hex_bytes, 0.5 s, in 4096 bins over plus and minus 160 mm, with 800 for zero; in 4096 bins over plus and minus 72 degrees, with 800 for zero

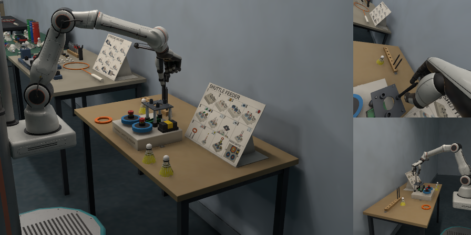R -59 595 2163, 0 100 9, 36 -9 93, 18, tips 21 39 177, 22 95 178, 9 61 102, -14 56 92, -31 56 82. Base. Camera 875, 0 35 94, 100 0 0

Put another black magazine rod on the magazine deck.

82183E623800800800C8480079E8008048658027F580882380180E8148057F2813800800800
